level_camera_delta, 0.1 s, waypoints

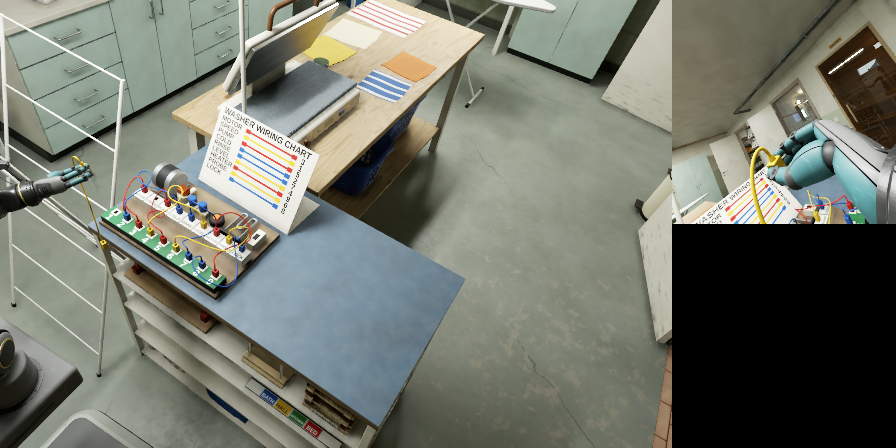R -544 873 925, 50 7 86, 83 -34 -45, 12, tips 13 28 105, 18 53 105, 3 52 105. Base. Camera 2156, 9 73 68, 99 -12 0

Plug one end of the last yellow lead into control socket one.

R476557489503518528488t501520492i499490496m501492497 B500500500
